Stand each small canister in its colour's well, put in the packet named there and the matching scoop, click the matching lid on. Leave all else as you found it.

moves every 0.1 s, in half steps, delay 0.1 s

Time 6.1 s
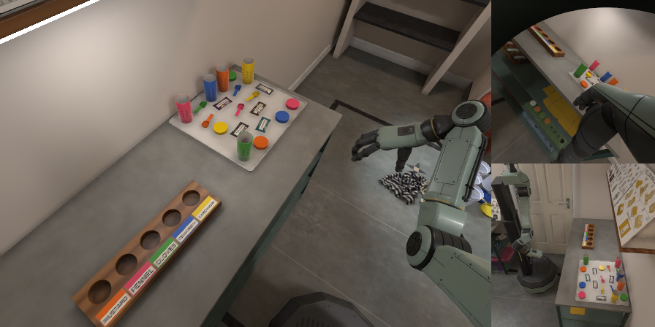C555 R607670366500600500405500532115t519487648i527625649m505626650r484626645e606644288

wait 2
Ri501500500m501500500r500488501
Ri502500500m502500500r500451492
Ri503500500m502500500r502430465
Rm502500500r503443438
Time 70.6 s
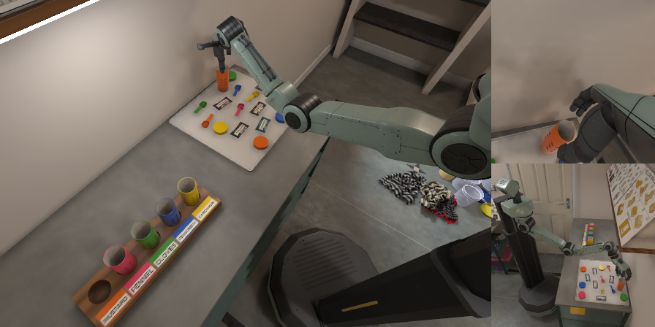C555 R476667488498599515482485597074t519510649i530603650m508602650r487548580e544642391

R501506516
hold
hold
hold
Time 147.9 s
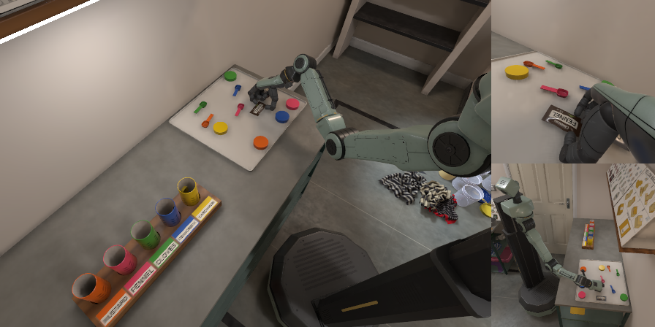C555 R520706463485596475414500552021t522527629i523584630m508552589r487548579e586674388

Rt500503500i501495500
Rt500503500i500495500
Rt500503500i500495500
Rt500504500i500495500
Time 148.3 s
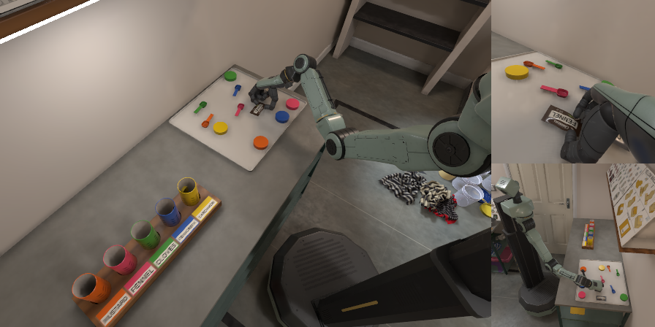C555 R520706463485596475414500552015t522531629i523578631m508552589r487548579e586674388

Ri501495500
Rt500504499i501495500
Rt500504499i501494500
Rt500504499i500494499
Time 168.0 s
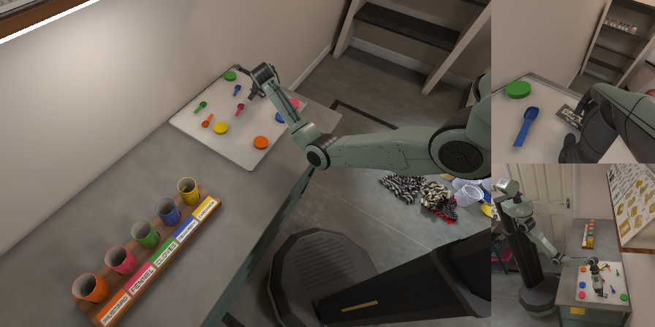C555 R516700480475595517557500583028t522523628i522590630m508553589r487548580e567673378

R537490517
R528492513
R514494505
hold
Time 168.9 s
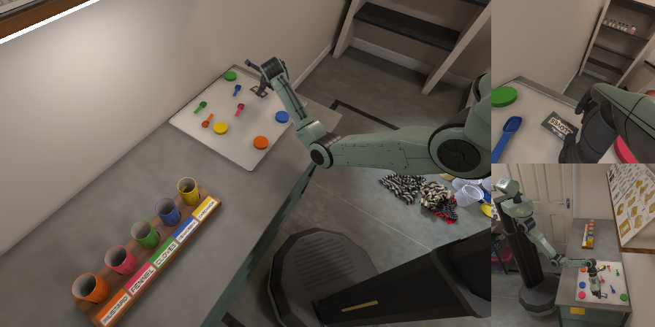C555 R523698483475595517557500582028t522523628i522590630m508553589r487548580e570674379

R496530495498518499500
R496538495498514499500
R500530497500508500500
R501516498
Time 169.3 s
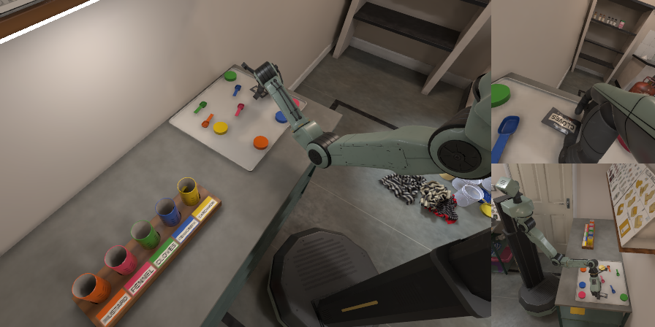C555 R522704482478596519567500575028t522523628i522590630m508553589r487548580e568673379

R500506500
hold
hold
Rt500501500i500498500
Rt500504500i500495500
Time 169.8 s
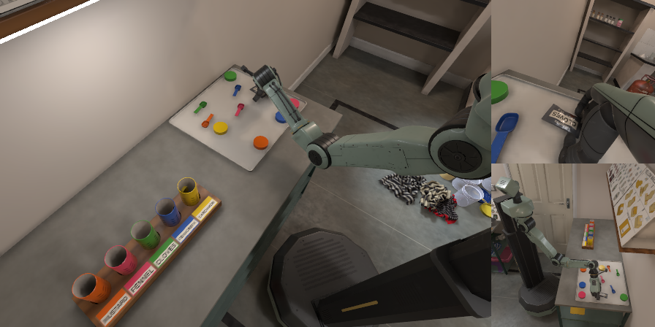C555 R522706482478596520567500574028t522523628i522589630m508553589r487548580e568673379

Rt500505500
Ri500495500
Rt500503500i500495500
Rt500503500i500495500
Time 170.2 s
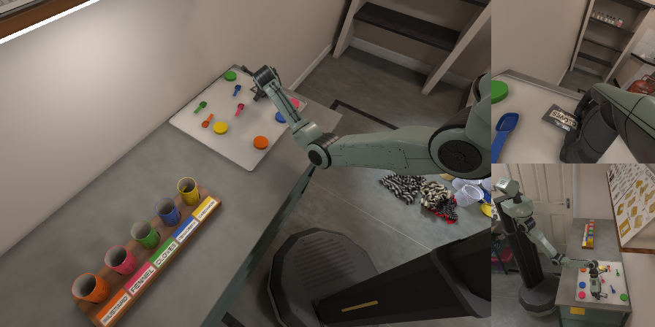C555 R522706482478596520567500574021t522528628i523584630m508553589r487548580e568673379

Ri500495500
Rt500503500i500495500
Rt500503500i500495500
Rt501504500i501495500
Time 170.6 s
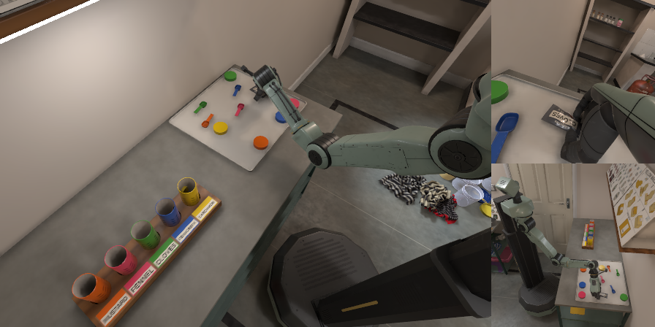C555 R522706482478596520567500574015t522531629i523578631m508553589r487548580e568673379

Rt500504500i501495500
Rt500504500i501494500
Rt500504500i501494500
Rt500504499i500494499
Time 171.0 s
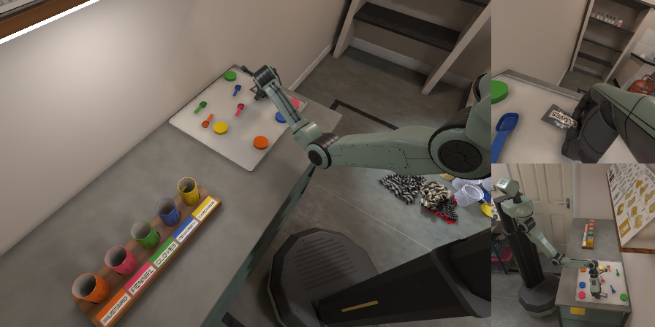C555 R522706482478596520567500574009t522534629i524573632m508553589r487548580e568673379

Rt500504499i500494499
Rt500504499i501494499
Rt500504500i501494500
Rt500504500i501494500
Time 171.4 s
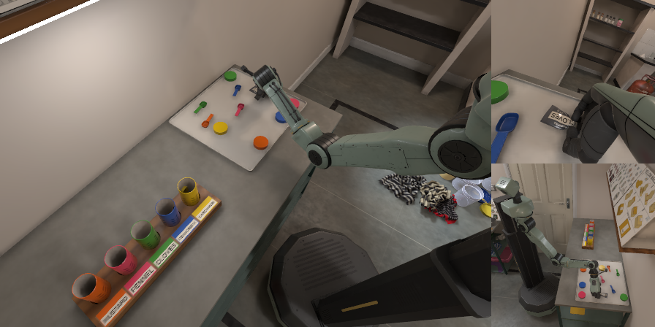C555 R522706482478596520567500574003t522537629i525567631m508553589r487548580e568673379

Rt500505500i501494499
Rt500506499i501494498
Rt500506499
Rt500503499i500498499
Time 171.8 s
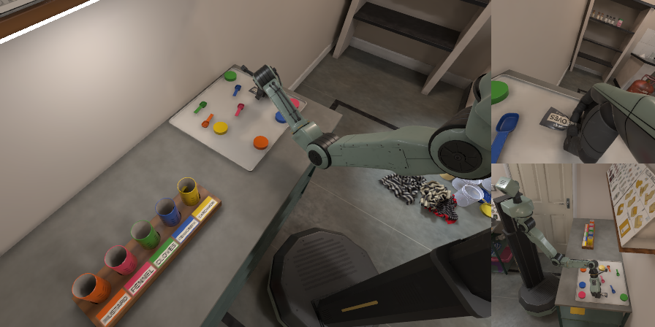C555 R522706482478596520567500574000t522540630i526562631m508553589r487548580e568673379

Rt500505497i500496497m500500499r500500498
Rt501507496i501494496m500500496r500500496
R500498500i501493496
R500480500t501505498i501495498m500500496r500500496
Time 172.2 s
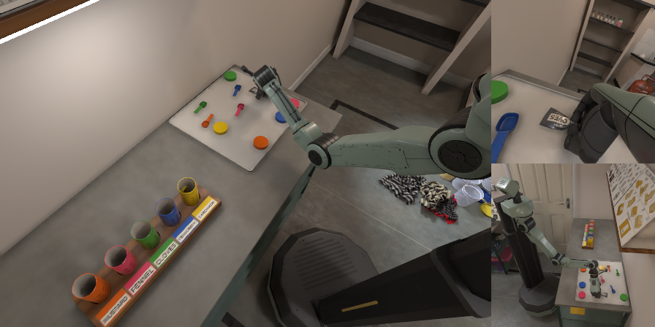C555 R522706482478596520567500574000t522542629i525562630m508553587r487548577e568673379

R498460496500498500500t501504499i501497499m500500496r500500497
R490436483498488496500m500500496r500500497
R479420468496478492500m500500497r500501498
R465420445495468489500i500496498
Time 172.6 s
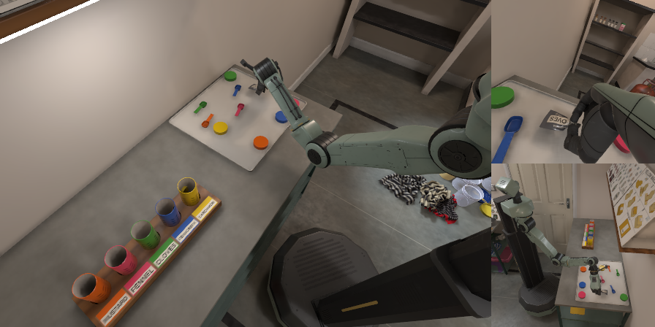C555 R521696479479596518563500578000t522542629i526562631m508553582r487548573e567672379

R452430423493460485500t500505498i500495497m500500498r500501498
R444440410493458483500m500501498r500501498
R440446405496456482500t500506497i501494497m500501497r500501497
R440454402497456480500m500501497
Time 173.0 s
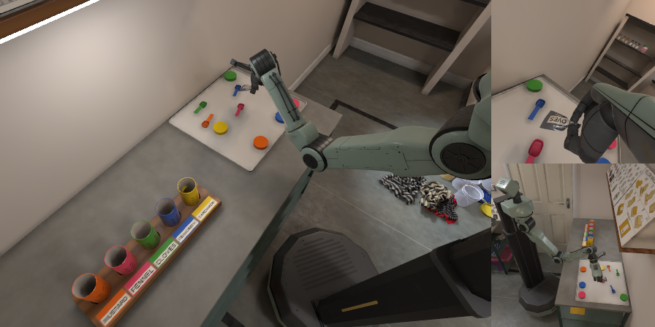C555 R511681462486599509537497593000t522542629i525562631m508553579r487550570e562672375

R439458399498456479500t501507497i502493496r500501498
R436462397498456479500
R436466394499456477500i501493496m500500499
R434468393503456475500
